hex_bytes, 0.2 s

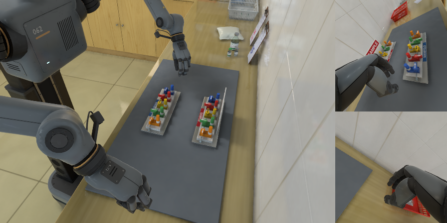R -83 504 248, 1 100 0, 93 -1 -37, 28, tips 17 24 123, 25 68 125, 6 69 124, -13 40 67. L 56 626 946, 0 100 -1, -40 1 92, 31, tips 17 -23 123, 26 -70 124, 6 -71 124, -13 -40 67. Base. Camera 755, 0 69 72, 100 0 0

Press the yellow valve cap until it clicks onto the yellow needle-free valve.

800800800800800800B6180080080080080080080080080080080080078588E8197FF7F4823AD7800800800800800800800800800800800800800800800
